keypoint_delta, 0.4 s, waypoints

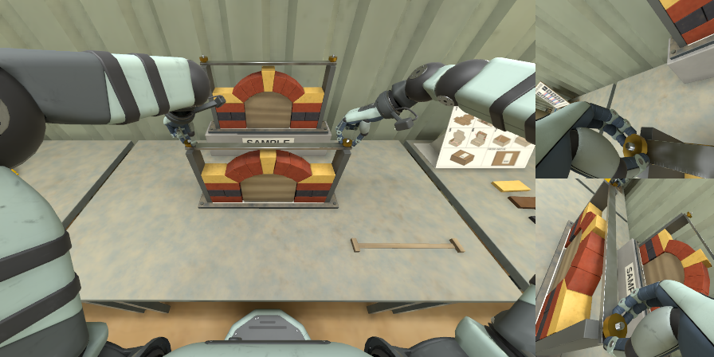R 232 316 428, -1 100 0, -82 -1 57, 21, tips 10 22 104, 21 56 105, 5 56 104, -8 34 50. L -232 316 428, 0 100 -1, 74 -1 -67, 21, tips 16 -22 104, 20 -56 105, 5 -56 105, -8 -34 50. Base. Head 0 48. Camera 603, 0 75 67, 100 0 0

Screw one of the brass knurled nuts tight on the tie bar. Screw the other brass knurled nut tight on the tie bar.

R498499499470500495531500504t506504499i498496499m500498499r500501499 L499500498471500503531499500t494490497i499505499m500506498r500499498 B500500500
